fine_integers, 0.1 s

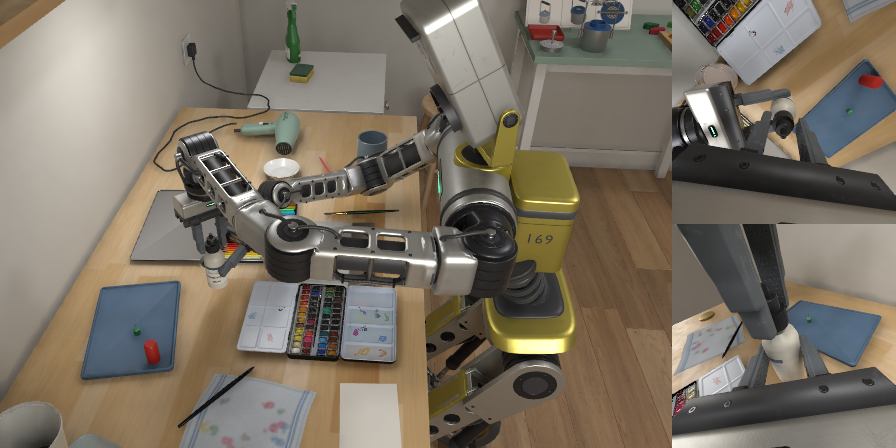R 547 47 101, 46 83 -31, 87 -49 0, 41. L 547 47 160, 0 1 -100, 75 66 0, 35. Base. Camera 202 998 944, 8 -80 -60, -99 -10 0
54742,4699,10130,-18545,-10881,-13468,4083,54740,4703,16006,-12917,-28615,-99,3527,0,0,0

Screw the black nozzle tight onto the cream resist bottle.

54741,4690,10154,-18538,-10874,-13472,2980,54755,4605,16006,-5338,-30923,-88,3527,-17,0,2
